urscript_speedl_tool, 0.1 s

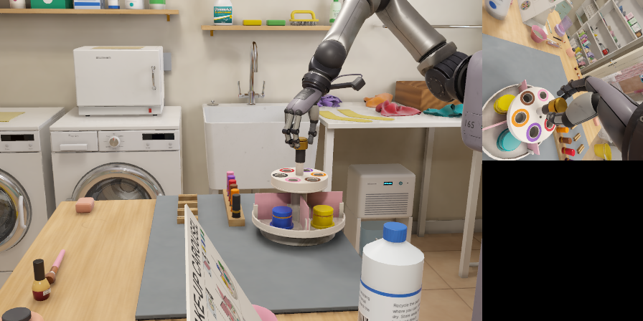R 135 260 1150, 1 100 0, -75 1 -66, 36, tips 13 15 105, 20 63 105, 5 63 105, -9 33 56. Base. Camera 486, 0 26 97, 100 -1 0

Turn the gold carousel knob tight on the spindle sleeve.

speedl(in_tool([0.000, 0.000, 0.000, -0.01, -0.02, -1.63]), a=5)
rq_move(141)
set_thumb([0.000, 0.000, 0.000])
set_index([0.000, 0.000, 0.000])
set_middle([0.000, 0.000, 0.000])
set_ring([0.000, 0.000, 0.000])
set_base([0.000, 0.000, 0.00])
